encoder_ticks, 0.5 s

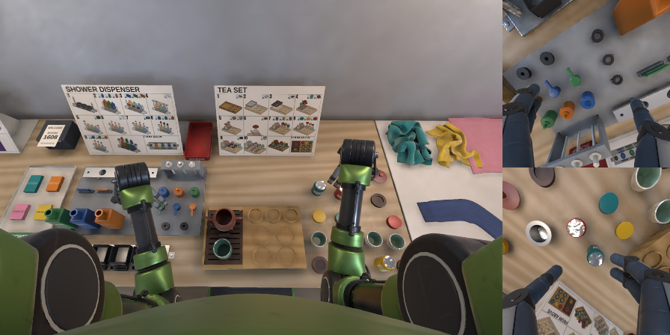R joints 9 -5 121 -18 -80 -154, 461 -312 962, 0 1 -100, -79 61 1, 69, tips 0 -44 146, 12 43 147, -12 42 146. L joints 18 -12 120 -24 -74 -144, 403 371 917, 0 0 -100, 57 82 0, 126, tips 0 75 145, 12 -74 146, -12 -74 146. Torso joints 707. Base. Head 0 62. Camera 97 0 1694, 47 0 -88, 0 -100 0
2149,1989,3424,1847,1135,300,69,0,-44,146,12,43,147,-12,42,146,2255,1908,3408,1780,1201,415,126,0,75,145,12,-74,146,-12,-74,146,707,0,0,2048,2047,2753

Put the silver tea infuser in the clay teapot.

2257,2135,3152,1750,1207,472,70,0,-44,146,12,43,147,-12,43,146,2255,1907,3410,1780,1201,415,126,0,76,145,12,-74,147,-12,-74,147,707,0,0,2048,2047,2752
